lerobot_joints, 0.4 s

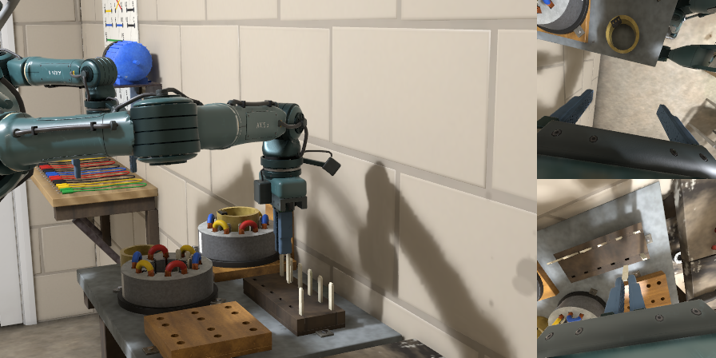R joints 98 44 -102 84 97 -84 -136, 531 -254 989, 0 0 -100, -9 -100 0, 9. L joints 118 69 -108 128 -78 90 -32, 348 268 1047, 2 1 -100, -100 0 -2, 110. Torso joints 417. Base. Camera -1 -1438 1367, 39 90 -20, 92 -40 -2
{"right_j1.pos": 98.4, "right_j2.pos": 43.5, "right_j3.pos": -101.8, "right_j4.pos": 83.8, "right_j5.pos": 96.6, "right_j6.pos": -84.4, "right_j7.pos": -135.6, "right_grip.pos": 8, "left_j1.pos": 117.9, "left_j2.pos": 68.5, "left_j3.pos": -107.9, "left_j4.pos": 127.9, "left_j5.pos": -78.1, "left_j6.pos": 90.3, "left_j7.pos": -32.1, "left_grip.pos": 100, "t1.pos": 416.8, "forward.pos": 0.0, "left.pos": 0.0, "turn_left.pos": 0.0}

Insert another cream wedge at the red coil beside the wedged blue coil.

{"right_j1.pos": 102.1, "right_j2.pos": 42.9, "right_j3.pos": -101.1, "right_j4.pos": 91.5, "right_j5.pos": 98.6, "right_j6.pos": -86.8, "right_j7.pos": -110.8, "right_grip.pos": 0, "left_j1.pos": 117.9, "left_j2.pos": 68.5, "left_j3.pos": -107.8, "left_j4.pos": 127.9, "left_j5.pos": -78.1, "left_j6.pos": 90.4, "left_j7.pos": -32.1, "left_grip.pos": 100, "t1.pos": 416.6, "forward.pos": 0.0, "left.pos": 0.1, "turn_left.pos": 0.0}
